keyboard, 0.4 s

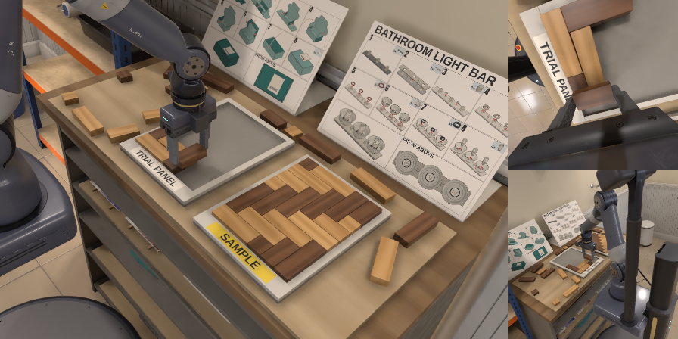R -86 667 832, 0 100 1, 73 -1 69, 69. Base. Camera 741, 5 65 76, 100 -8 0

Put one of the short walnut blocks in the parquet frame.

> d6 f3 s13 x10
